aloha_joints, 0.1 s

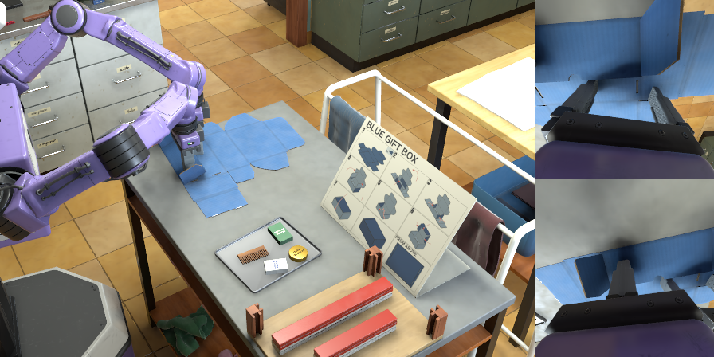R joints 123 19 59 92 -33 -86 81, 496 -50 30, 1 1 -100, -6 100 1, 0. L joints 130 8 39 81 -17 -75 54, 550 76 15, 2 0 -100, 15 99 0, 90. Torso joints 457. Base. Camera 204 -1449 1140, 27 73 -63, 93 -35 -1
[2.266, 0.140, 0.681, 1.414, -0.296, -1.312, 0.935, 0.96, 2.153, 0.336, 1.032, 1.610, -0.571, -1.504, 1.410, 0.00, 0.457, 0.000, 0.000, 0.000]

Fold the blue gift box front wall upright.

[2.222, 0.136, 0.672, 1.418, -0.329, -1.270, 0.903, 0.96, 2.266, 0.337, 0.985, 1.655, -0.470, -1.510, 1.627, 0.00, 0.455, 0.000, 0.000, 0.000]
